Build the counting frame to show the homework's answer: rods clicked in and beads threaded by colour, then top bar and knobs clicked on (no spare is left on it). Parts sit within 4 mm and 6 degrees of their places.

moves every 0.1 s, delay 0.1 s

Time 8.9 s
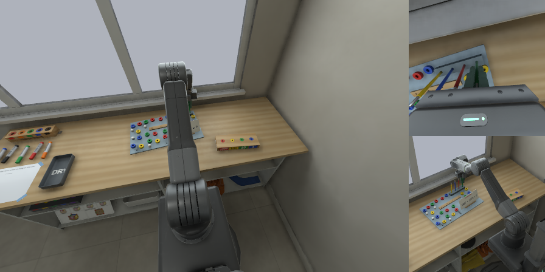C548 R477669469500600500600500509008e475569386 E489549

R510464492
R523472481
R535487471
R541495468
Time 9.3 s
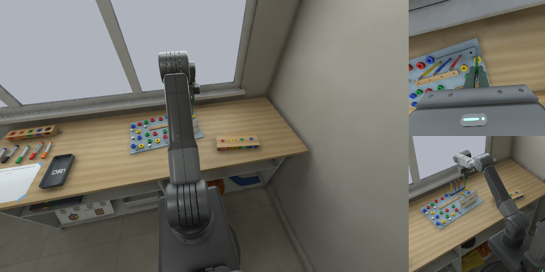C548 R487658462500600500600500509007e481556380 E489549

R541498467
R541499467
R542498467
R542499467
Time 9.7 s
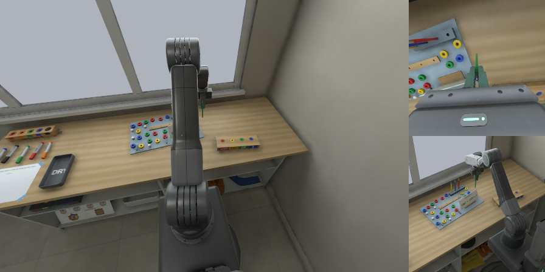C548 R505658448500600500600500509007e490546373 E489549

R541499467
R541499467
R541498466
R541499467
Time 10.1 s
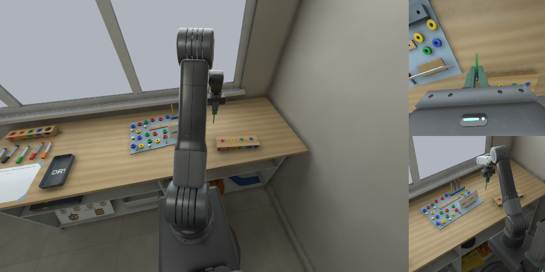C548 R524658433500600500600500509007e500539366 E489549

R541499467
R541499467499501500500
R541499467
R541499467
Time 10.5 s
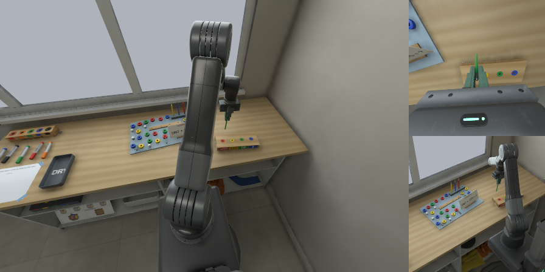C548 R542658419499600500600501508007e510535360 E489549

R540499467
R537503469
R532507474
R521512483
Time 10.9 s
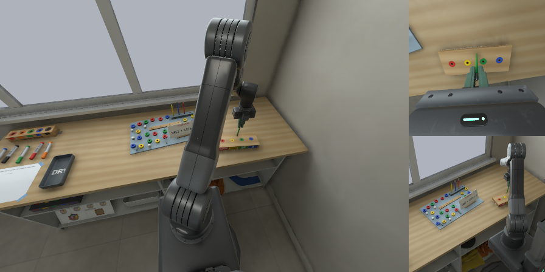C548 R558659406498600500600502509007e520533356 E489549

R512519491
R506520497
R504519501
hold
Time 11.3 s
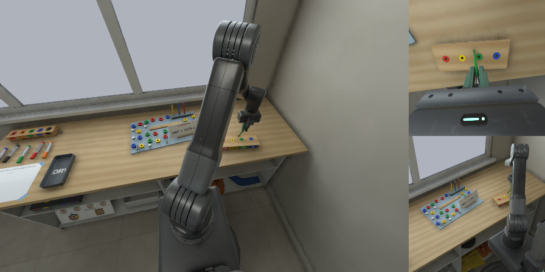C548 R561662404495600500599505509010e523535357 E489549

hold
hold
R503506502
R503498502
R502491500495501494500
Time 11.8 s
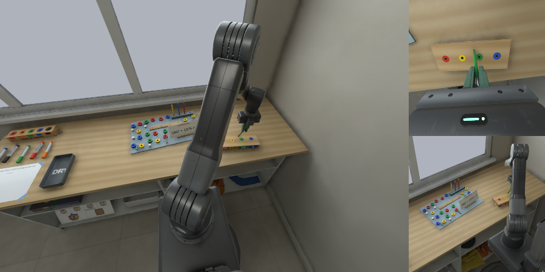C548 R561661404496600500600504509008e523534356 E489549

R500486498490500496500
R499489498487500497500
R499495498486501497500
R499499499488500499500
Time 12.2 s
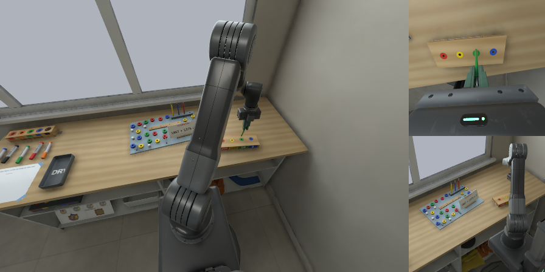C548 R561658403501599484600500508007e520537359 E489549

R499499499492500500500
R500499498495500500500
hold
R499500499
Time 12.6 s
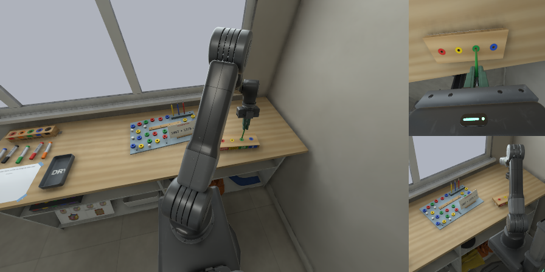C548 R561658403502596473600500508007e520540362 E489549

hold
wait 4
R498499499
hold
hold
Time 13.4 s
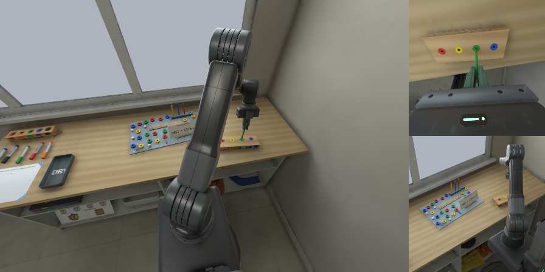C548 R561658403502596473600500508007e520540362 E489549

hold
R500503499499500499500
R501505500
R500506500
R500505499
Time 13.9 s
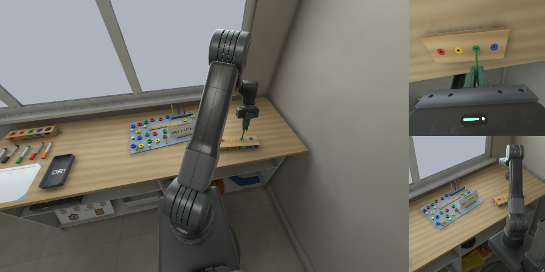C548 R561659403503596472600500508007e520541363 E489549

R499505498
R499505499
R499506499500500500500
R500504499
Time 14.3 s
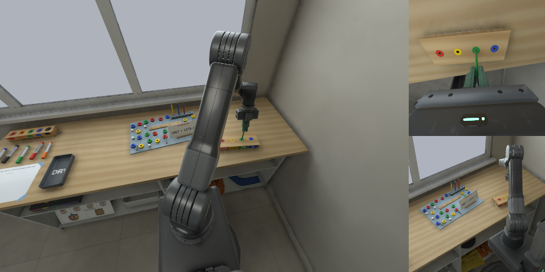C548 R561662403503596472600500508007e521543365 E489549

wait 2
R499499499
hold
R499500499
R499503499
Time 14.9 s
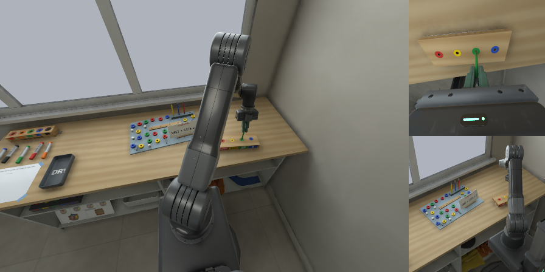C548 R561663403503596472600500508007e521543365 E489549

R499507499
R500509499
R500509499
R500510499
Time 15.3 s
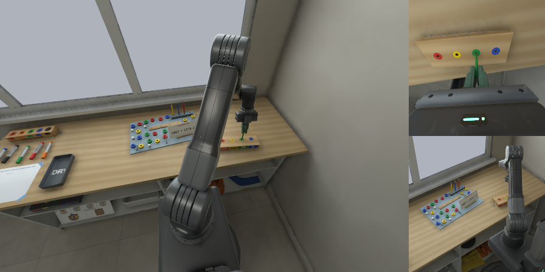C548 R561666403502596472600500508007e522545366 E489549

R500513499
R500514499
hold
hold
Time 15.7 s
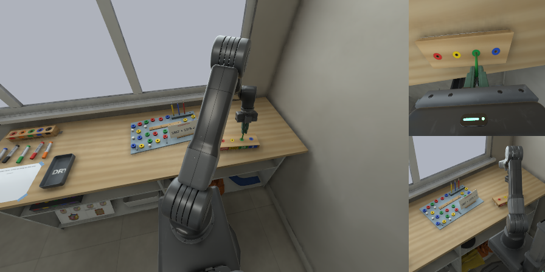C548 R562666404503596471600500508007e522545368 E489549

R500510499
R500506499
R500502499
R500498499
R500497499
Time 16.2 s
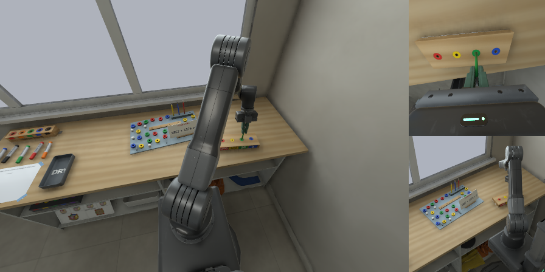C548 R561666403502596471600500509007e522544366 E489549

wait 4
R500497500500500500515
hold
hold
R499497499
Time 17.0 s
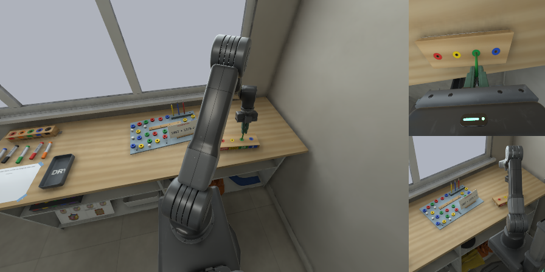C548 R561666403502596471600500509011e522544366 E489549

hold
hold
R499496499
R499489499
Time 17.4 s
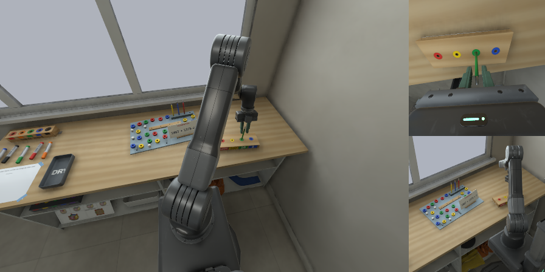C548 R561665403502596471600500508022e521544366 E489549

R499477499
R498464500
R490459505501500500500
R478462513502500500500
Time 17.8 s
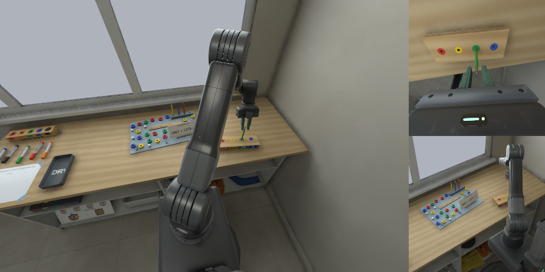C548 R561653403502596472600500508022e518537360 E489549

R467474521503500500500
R460488526503500500500
R457497528503500500500
R456500528504500501500
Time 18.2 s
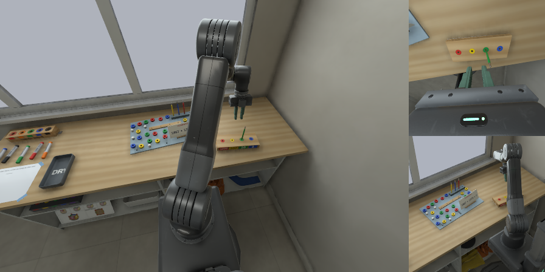C548 R546644414503597476600499509022e508535361 E489549

R456500528504500501500
R456500528504500500500
R456500528504500500500
R456499528505500501500
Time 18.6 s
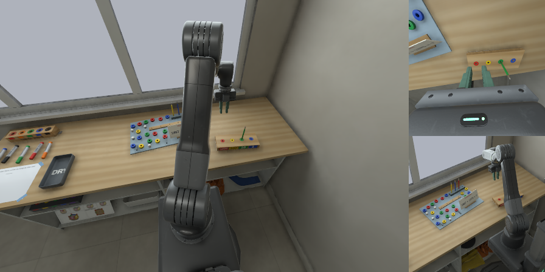C548 R526645427503598481600499509022e499537364 E489549

R456500528505500501500
R456500528504500501500
R456500529504500501500
R457500529504500500500
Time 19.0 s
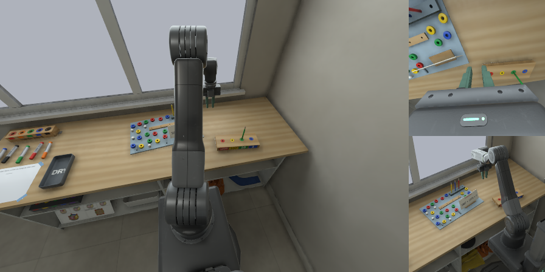C548 R507645440502599487600500509022e489541369 E489549

R457499528504499500500
R456499528504499501500
R456500528504500501500
R456500528504500501500
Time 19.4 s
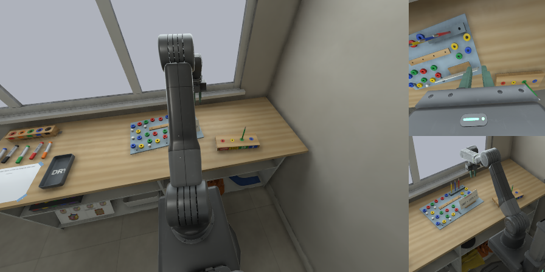C548 R488645453501600493600499509022e480548374 E489549

R459501527504500501500
R463504525504500501500
R471509519504500500500
R483514510
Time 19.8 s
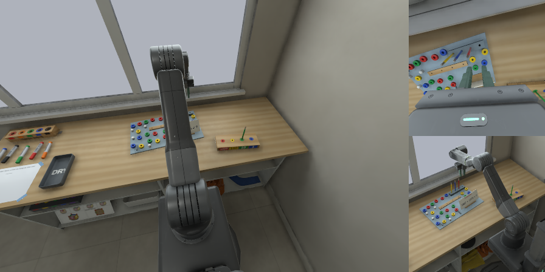C548 R470647465501600498600500509022e472557379 E489549

R494514503
R499509500
R500503499
R500500499
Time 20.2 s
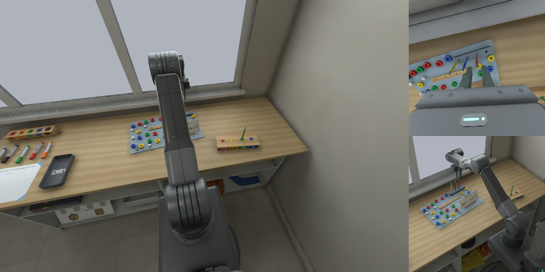C548 R467652467501600500600499509022e470560380 E489549

hold
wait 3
R501499499
R502499499
hold
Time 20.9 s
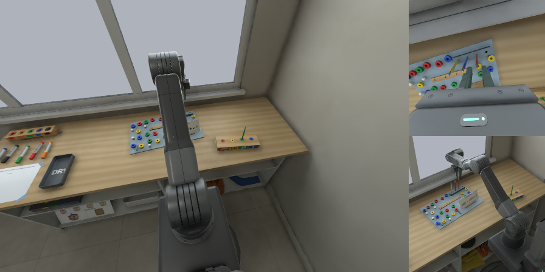C548 R468652467501600500600499509022e471560380 E489549

hold
hold
R500504499
R500511499
R500522499
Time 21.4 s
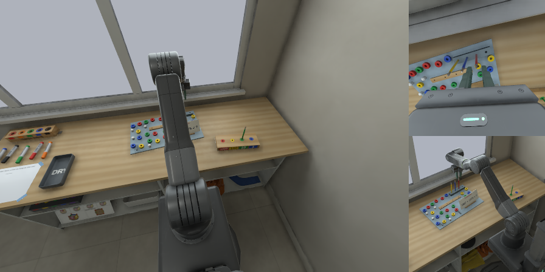C548 R468653467501600500600499509022e470561381 E489549

R500530499
R500532499
R500529499
R500522498
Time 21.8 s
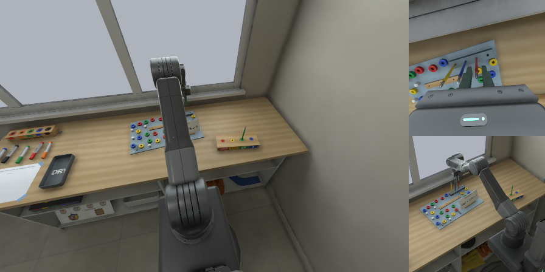C548 R468666467501600500600499509022e470567384 E489549

R500514498
R500508499
R500504500
hold
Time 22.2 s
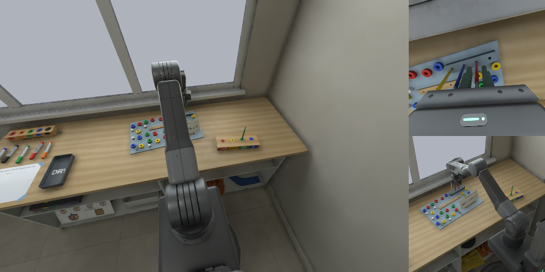C548 R468673466501600500600499509022e469570385 E489549

hold
R500499499500500500478
hold
hold
hold
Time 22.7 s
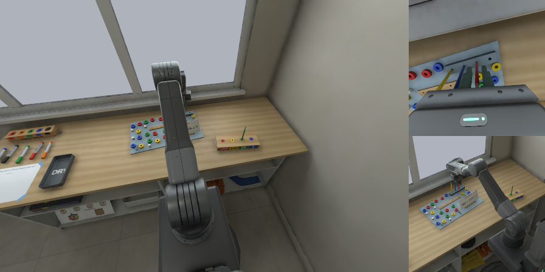C548 R468673467501600500600499509008e469570385 E489549

hold
hold
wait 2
R501492499
R501483499
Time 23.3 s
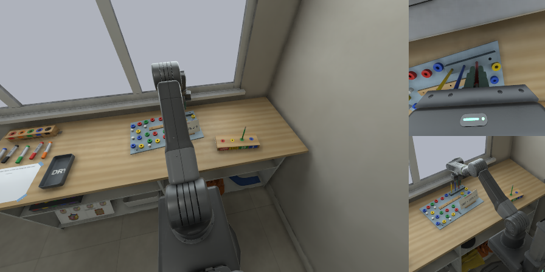C548 R468672467501600500600499509007e470569385 E489549

R500469499
R501459498
R506454493
R513455486
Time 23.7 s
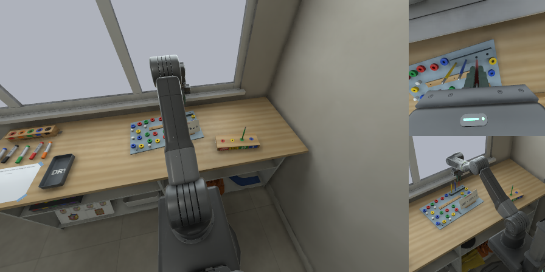C548 R469656465501600500600499509007e471560380 E489549

R523467476
R531482468
R536495464
R536502463
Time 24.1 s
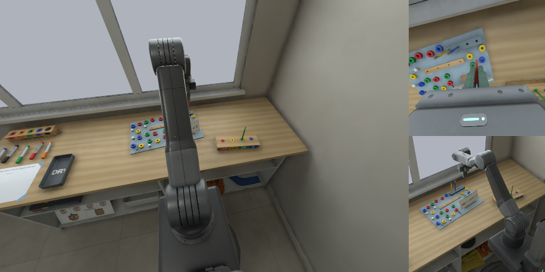C548 R481646453501600500600499509007e478545371 E489549

R536504463
R536504462500501500500
R536505462
R536505462
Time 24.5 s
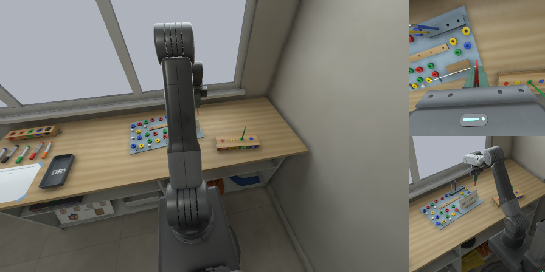C548 R497649437500600500600500509007e486535363 E489549

R536504463
R536504463
R536505462
R536505462
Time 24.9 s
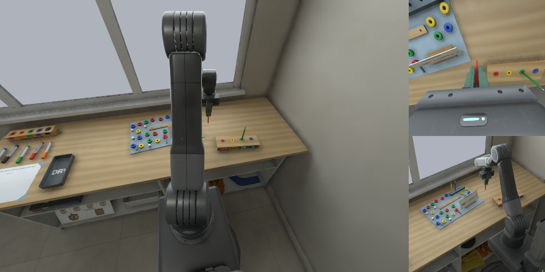C548 R513651420500600500600500509007e494529356 E489549

R536504463
R535507464
R529515469
R522523476
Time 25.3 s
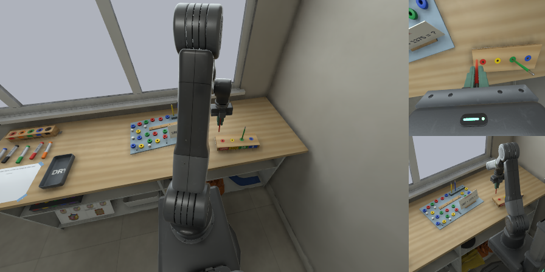C548 R528656405500600500600500509007e502526351 E489549

R513524486
R505520494
R501512498
R499506499
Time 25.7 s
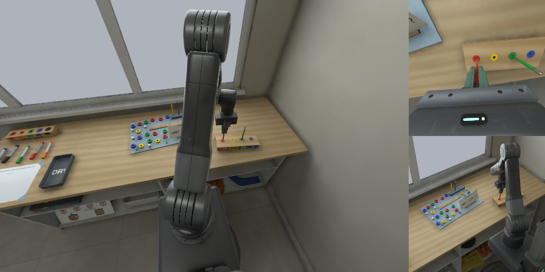C548 R532665401500600500600500509007e505530355 E489549

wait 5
R499499499
hold
hold
hold
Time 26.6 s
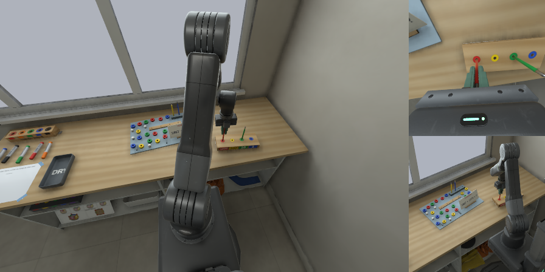C548 R532665402501600500600499509007e505530356 E489549

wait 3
R499501499
R499503499
R499504499
R500504499
R500506499
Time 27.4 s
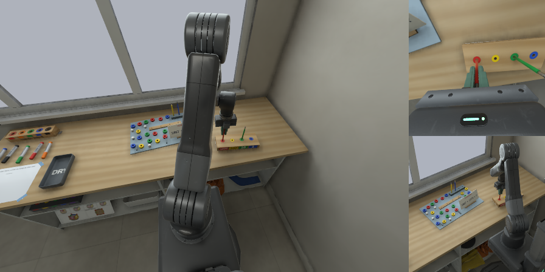C548 R531667402501600500600499509007e505531357 E489549

R500508499
R499509499
R499510498
R500511499
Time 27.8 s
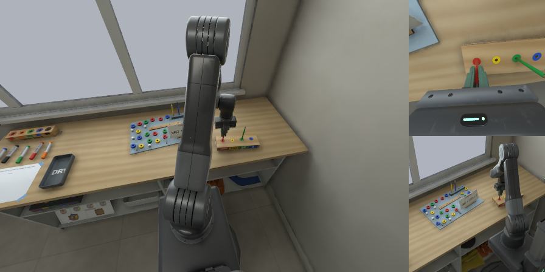C548 R531671402501600500600499509007e506534360 E489549

R500509499
R500509499
R500511499
hold
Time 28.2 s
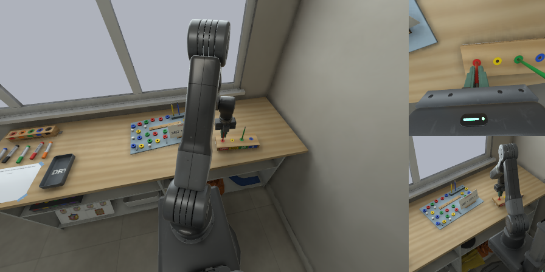C548 R532672402500600500600500509007e506535362 E489549

hold
R500507499
R500504499
R499500499
R499498499
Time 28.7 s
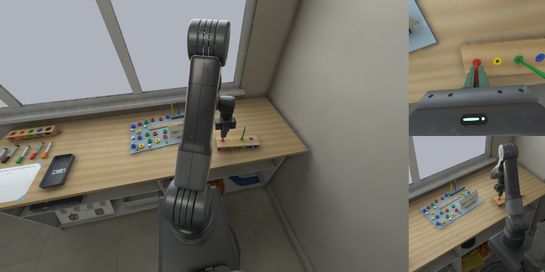C548 R531672402500600500600500509007e506534361 E489549

R500497499
hold
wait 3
R499497499500500500515
hold
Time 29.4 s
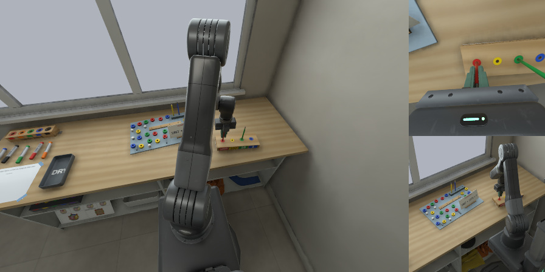C548 R531672401500600499600500509007e506534360 E489549

hold
hold
R500499499
hold
R500496499
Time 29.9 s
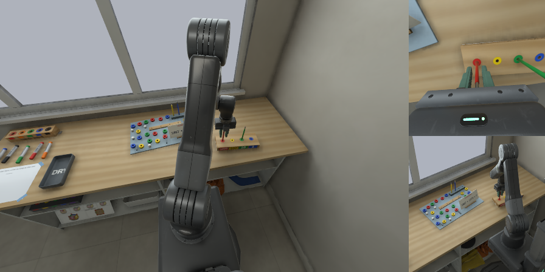C548 R531671402500600499600500509022e506534360 E489549

R499489499
R499477499
R499463499
R497454501
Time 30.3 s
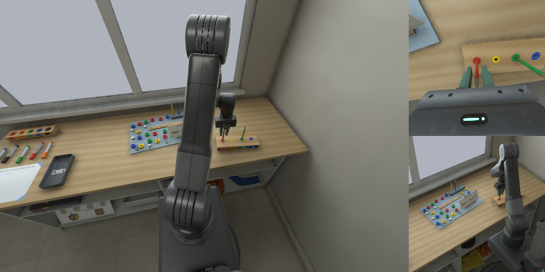C548 R531664401500600500600500509022e505528353 E489549

R493451504
R484461513
R471479524
R461493531
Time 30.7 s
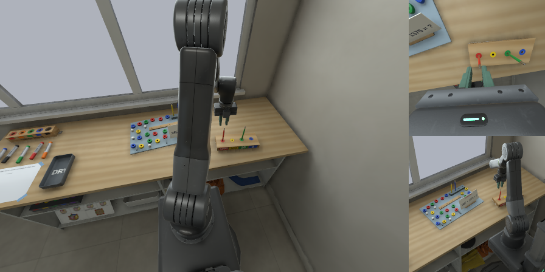C548 R526646406500600500600500509022e499522347 E489549

R459498533
R459499533
R459499533
R459499533
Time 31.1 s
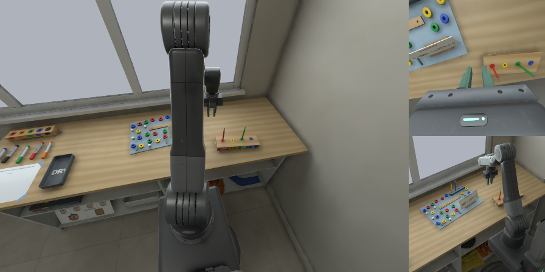C548 R508645421501600499600500509022e490527354 E489549

R459499533
R460499533
R460499533
R459499533
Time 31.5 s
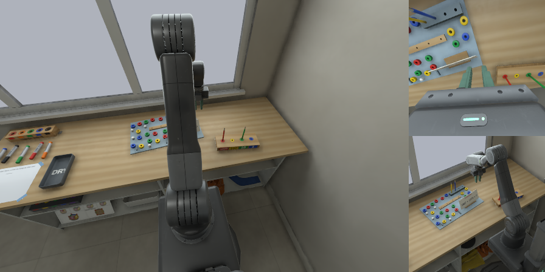C548 R491645436501600499600500509022e482535362 E489549

R459499533
R460499533
R460499533
R462501532
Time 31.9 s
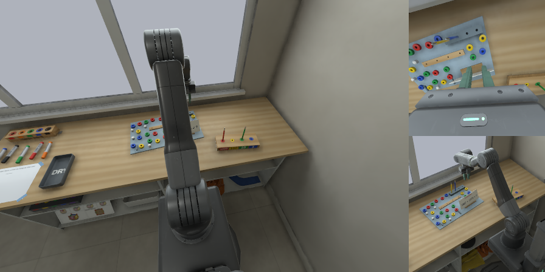C548 R473645451501600499600500509022e473545370 E489549

R465504529
R473509522501499501500
R484514512
R494513505
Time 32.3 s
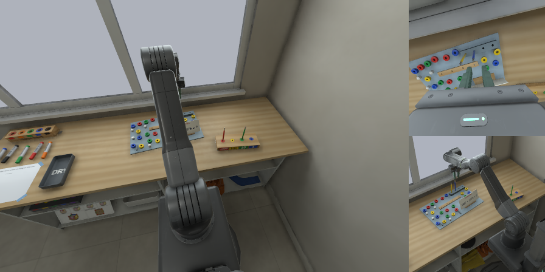C548 R459648463500600500600500509022e467557377 E489549

R499508501
R500504499
hold
hold
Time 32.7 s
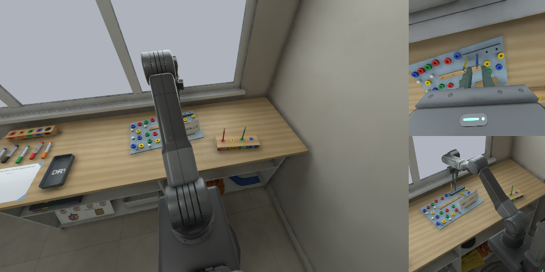C548 R458652464500600500600500509022e466558378 E489549

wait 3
R501499499
hold
R501499499
hold
hold
R501504499
R501511499500501500500
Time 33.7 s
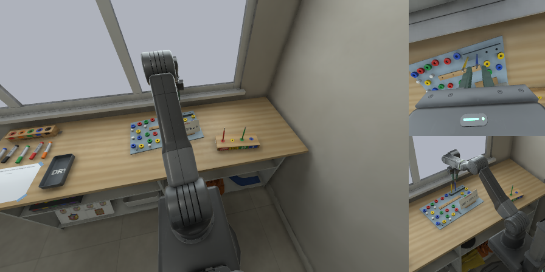C548 R458652464500600500600500509022e466558378 E489549

R500522499
R500530500
R500532499
R501530499
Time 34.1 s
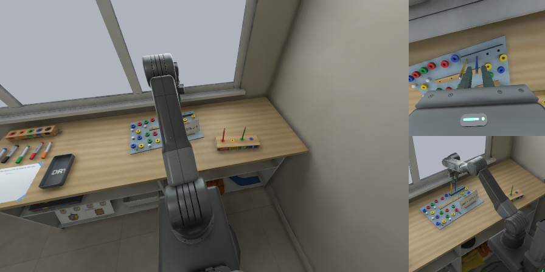C548 R458663464500600500600500509022e465564381 E489549

R500523499
R500515499
R500508499
R501504499
